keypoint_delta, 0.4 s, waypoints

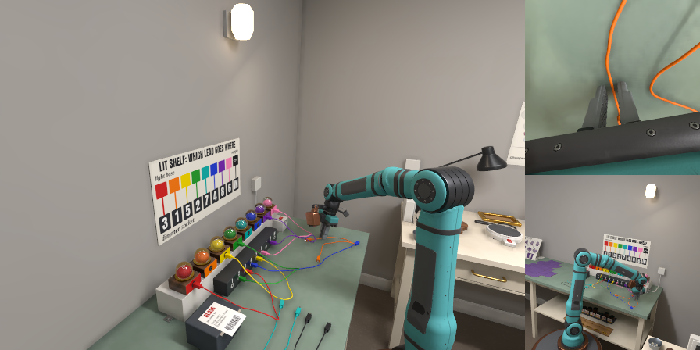R 300 666 1181, -20 98 -6, 31 0 -95, 16. Camera 681, 0 29 96, 100 -1 0

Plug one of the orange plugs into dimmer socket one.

R500501500504500485494500515
